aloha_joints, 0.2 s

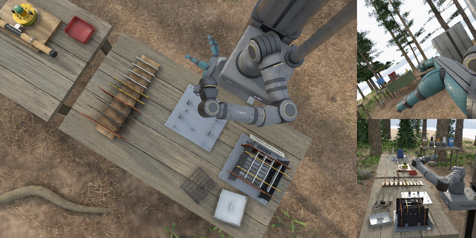R joints -52 97 -107 118 -4 82 150, 238 -207 1146, -38 -92 -6, -91 35 23, 81, tips 13 -10 103, 18 89 104, 3 90 105. Torso joints 525. Base. Camera 588 -82 1919, -12 -7 -99, -51 86 0
[-0.904, 1.699, -1.861, 2.054, -0.073, 1.429, 2.611, 1.00, 0.013, -0.010, 0.103, 0.018, 0.089, 0.104, 0.003, 0.090, 0.105, 0.525, 0.000, 0.000, 0.000]

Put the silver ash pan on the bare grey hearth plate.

[-0.906, 1.699, -1.861, 2.055, -0.073, 1.430, 2.611, 1.00, 0.013, -0.010, 0.103, 0.018, 0.089, 0.104, 0.003, 0.090, 0.105, 0.525, -0.003, 0.050, 0.000]
